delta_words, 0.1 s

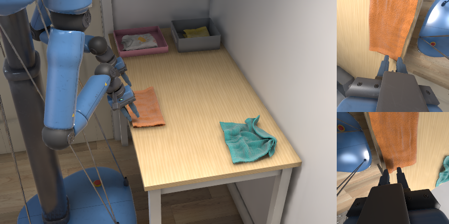R -142 1033 1369, 40 91 8, 89 -40 19, 24. L -188 1033 1586, 43 90 9, -88 44 -18, 24. Base. Camera 1093, 0 60 80, 100 0 0

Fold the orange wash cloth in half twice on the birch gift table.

R right 1 up 17 tipnear 1 tipleft 5 L right 1 up 16 tipnear 1 tipleft 5 B500500500
